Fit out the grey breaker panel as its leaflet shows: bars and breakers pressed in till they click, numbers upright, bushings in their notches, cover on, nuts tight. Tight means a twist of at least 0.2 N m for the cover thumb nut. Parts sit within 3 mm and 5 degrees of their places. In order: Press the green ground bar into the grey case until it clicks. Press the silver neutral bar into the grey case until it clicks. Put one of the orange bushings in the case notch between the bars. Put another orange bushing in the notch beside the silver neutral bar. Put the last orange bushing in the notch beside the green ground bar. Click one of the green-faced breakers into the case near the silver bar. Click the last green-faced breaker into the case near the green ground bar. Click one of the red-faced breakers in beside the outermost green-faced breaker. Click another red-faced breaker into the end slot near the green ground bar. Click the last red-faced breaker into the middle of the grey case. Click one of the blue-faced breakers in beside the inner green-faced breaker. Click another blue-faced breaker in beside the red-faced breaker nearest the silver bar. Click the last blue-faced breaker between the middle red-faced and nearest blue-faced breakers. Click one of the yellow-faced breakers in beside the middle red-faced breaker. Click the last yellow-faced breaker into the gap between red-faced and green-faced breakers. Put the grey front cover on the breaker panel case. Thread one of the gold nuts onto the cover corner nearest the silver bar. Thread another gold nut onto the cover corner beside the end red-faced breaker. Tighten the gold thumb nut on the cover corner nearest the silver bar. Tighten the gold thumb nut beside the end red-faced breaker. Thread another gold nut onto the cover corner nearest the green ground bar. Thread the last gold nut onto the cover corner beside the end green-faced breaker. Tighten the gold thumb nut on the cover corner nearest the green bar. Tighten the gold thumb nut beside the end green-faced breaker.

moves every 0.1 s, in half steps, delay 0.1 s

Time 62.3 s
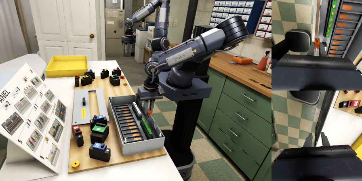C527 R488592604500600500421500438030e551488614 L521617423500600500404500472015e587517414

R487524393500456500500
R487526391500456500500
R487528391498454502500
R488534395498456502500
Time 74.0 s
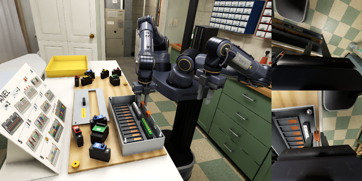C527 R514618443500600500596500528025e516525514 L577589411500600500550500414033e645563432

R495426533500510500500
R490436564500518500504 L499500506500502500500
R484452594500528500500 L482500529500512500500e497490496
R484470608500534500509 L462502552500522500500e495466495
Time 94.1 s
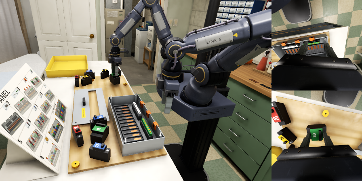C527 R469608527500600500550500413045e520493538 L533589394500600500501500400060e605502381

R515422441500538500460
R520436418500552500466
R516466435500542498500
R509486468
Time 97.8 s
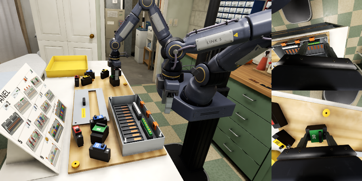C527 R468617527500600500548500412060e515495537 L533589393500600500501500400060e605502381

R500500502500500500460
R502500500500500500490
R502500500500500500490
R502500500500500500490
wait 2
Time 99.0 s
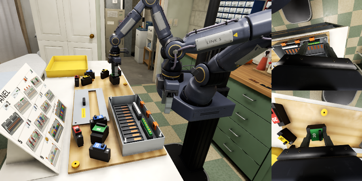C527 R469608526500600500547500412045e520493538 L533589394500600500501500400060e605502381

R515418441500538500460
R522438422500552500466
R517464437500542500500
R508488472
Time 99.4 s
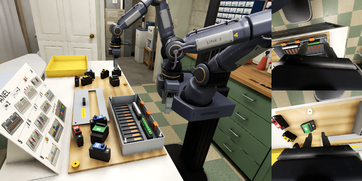C527 R472592512499600500519500402025e530487537 L533589393500600500501500400060e605502381

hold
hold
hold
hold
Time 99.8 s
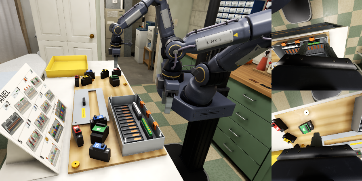C527 R472592511500600500516500401000e531487535 L533589393500600500501500400060e605502381

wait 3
R498512514500492500519
R494526527500484500540
R493534531500480500540
R493532531500480500540
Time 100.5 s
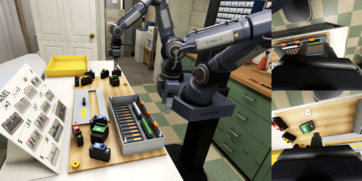C527 R472594512500600500519500402000e529488536 L534589393500600500501500400060e605502381

R493532533500480500540
R493534535500478500540
R492538540500476500529
R492538540500476500500
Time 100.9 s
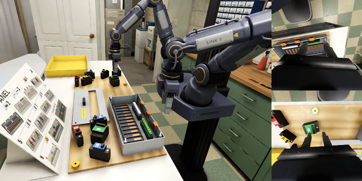C527 R470602520500600500536500407045e524490537 L533589393500600500501500400060e605502381

R496526527500484500500
R500512512
R500502502500498502500
hold
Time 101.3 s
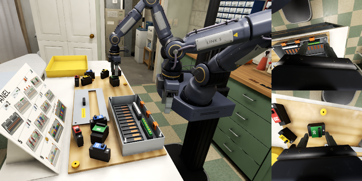C527 R468608526500600500547500412059e520492539 L533589394500600500501500400060e605502381

hold
R503516504
R503534504500498500500
R503540504
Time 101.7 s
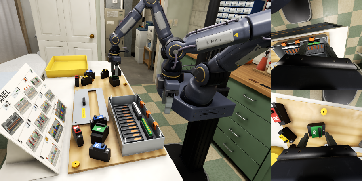C527 R468609526500600500547500412059e520493538 L534589393500600500501500400060e605502381

R500536502
R502520502
hold
hold
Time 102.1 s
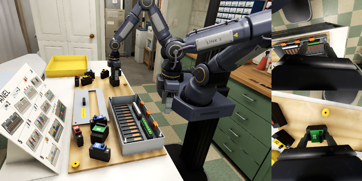C527 R468617526500600500548500412059e515496537 L533589393500600500501500400060e605502381

R500498502500500500460
R500500502500500500460
R500500500500500500460
hold
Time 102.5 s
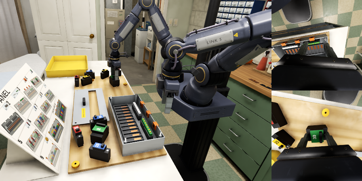C527 R468617526500600500548500412059e515496537 L533589393500600500501500400060e605502381

R502498502498500500460
R502498502498500500490
R502498502500500500490
R502498500500500500490
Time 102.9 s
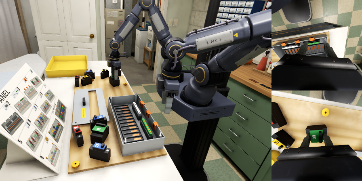C527 R468617526500600500548500412043e515496537 L533589393500600500501500400060e605502381

hold
hold
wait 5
R502496502
R502492502
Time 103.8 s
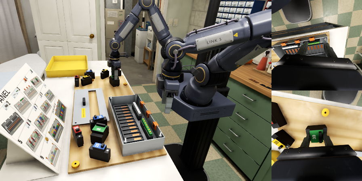C527 R468617526500600500548500412043e515496537 L533589394500600500501500400060e605502381

R502488502
R500484502
R500482500
R500480500
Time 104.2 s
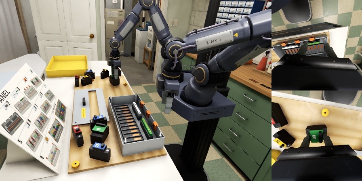C527 R468615526500600500548500412043e516495538 L533589393500600500501500400060e606502381

R502482502
R502486502
hold
hold
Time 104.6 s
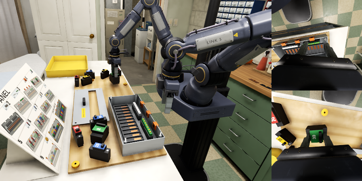C527 R468612526500600500548500412043e518494539 L533589394500600500501500400060e605502381

hold
R502466498500502500500
R505434491500506500500
R510418474500516502500
R515424453500530500500
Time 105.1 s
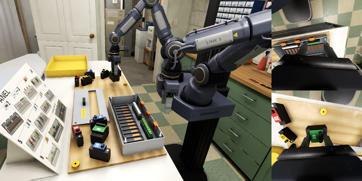C527 R468605525500600500546500411043e522491540 L533589394500600500501500400060e605502381

R519438428500546500500
R522454410500556500500
R527472399500564500500
R530486392500570500500
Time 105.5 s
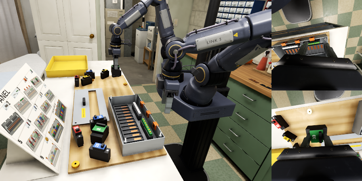C527 R472592511500600500517500402043e530487536 L533589394500600500501500400060e605502381

R531494388500572500500
R531496386498572500500e509504418
R531498384498574500500
R529498386500574500500
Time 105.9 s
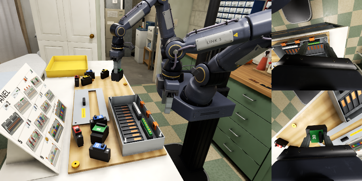C527 R478590487500600500466500406043e532487522 L533589393500600500501500400060e605502381

R531502388500574500500
R530508392498572502500
R528520396498568502500
R524534407498560500500
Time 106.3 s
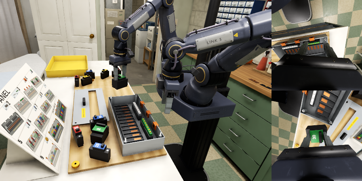C527 R483591463500600501423500437043e536490502 L533589393500600500501500400060e605502381

R518550430498546500500
R513560451500534500500
R508560474500520500500
R505554491498508500500
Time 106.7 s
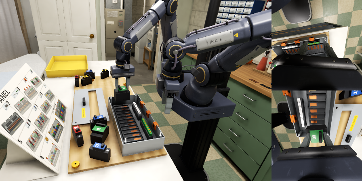C527 R487600447500600500406500465043e537498486 L533589393500600500501500400060e605502381

R500532502498502500500
R501514504
R500502502
R502500502
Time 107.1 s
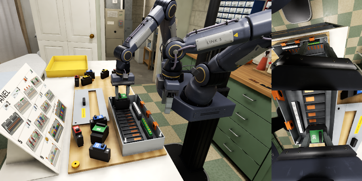C527 R487610445500600500404500471043e535502482 L533589393500600500501500400060e605502381

hold
R501498504
R501498504
hold
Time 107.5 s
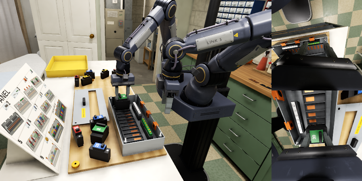C527 R487610445500600500404500471043e535502482 L534589393500600500501500400060e605502381

hold
hold
hold
hold
R501496504
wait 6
R502502500
R502506500
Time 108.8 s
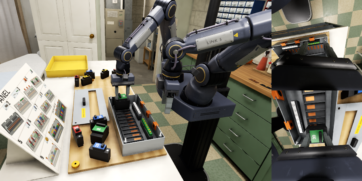C527 R487610445500600500404500471043e535502482 L533589393500600500501500400060e605502381

R502508500
R500510502
R500514502
R503518504
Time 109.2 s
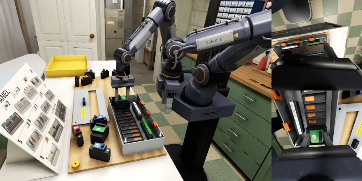C527 R487613444500600500404500471043e534503481 L533589393500600500501500400060e605502381

R503518504
R503524504
R503526504500502500500
R503522504
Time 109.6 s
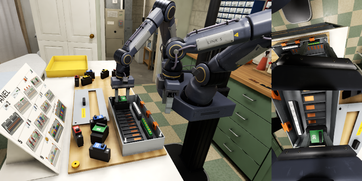C527 R487614444500600500404500471043e534504481 L534589393500600500501500400060e605502381

R503510504
R503496504
R503492504
hold
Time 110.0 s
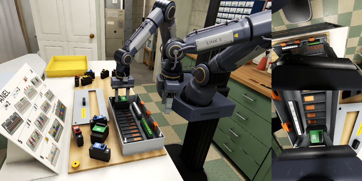C527 R487614444500600500404500472043e534503481 L533589393500600500501500400060e605502381

hold
hold
R503496504500500500500
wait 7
R502496502500500500511
R502498502
hold
hold
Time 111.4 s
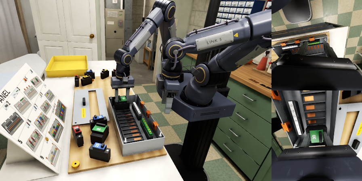C527 R487614444500600500404500472043e534503481 L533589393500600500501500400060e605502381

hold
hold
hold
R501480506 L482502501500502500500
R501450506 L451508497500506500500
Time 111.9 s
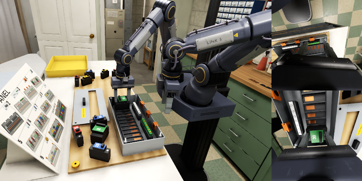C527 R487614444500600500404500472054e534503481 L533589393500600500501500400060e605502381

R496436525 L422512496500508500500e419532450
R489450562500496500500 L402516493498510500500e401556434
R486470593500494500500 L390520493498512500500e390566440
R483484612500492500500 L379520492498514502500e383570453
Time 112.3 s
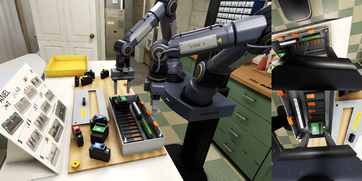C527 R486603450500600500404499471054e536497488 L519592392500600500496500400060e590508372

R481492622502492500503 L375522493500514502500e384570467
R481496622502490500500 L379522492500514502500e386566485
R481498624500490500500 L381524490498514502500e391564499
R481498624500492500500 L385526491498512502500e396562508
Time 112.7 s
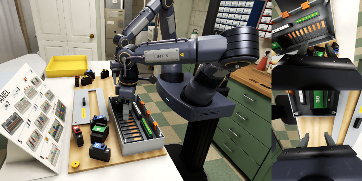C527 R482601475500600500407500465054e534490503 L493597390501600501486501401060e565522365

R481500626502492500500 L398534494498512502500e407558514
R481500622502492500500 L424542494498508502500e431550515
R481500622500492500500 L455538495498506502500
R481498626500492500500 L479522497
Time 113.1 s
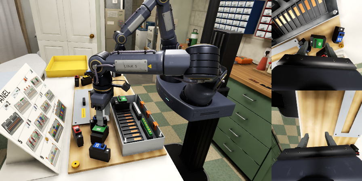C527 R478601501500600500409500459057e532487519 L472605389501600500478500402060e546534368

R481498626502490500503 L496506501500500502500
R481500624502490500500
R479500625500492500500
R481500624500492500500
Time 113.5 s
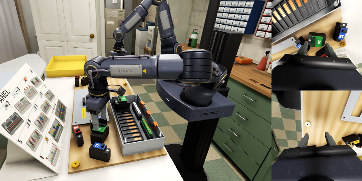C527 R474601527500600500412500452057e530487532 L469608388500600500477500403060e544537369

R482502622502492500500
R482506618502492502500
R482516606500492500500
R488530581500494500500
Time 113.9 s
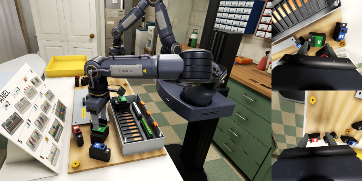C527 R470602553500600500415500447060e527490542 L469608388500600500477500403060e544537368

R492532552
R497520523
R501506504
hold
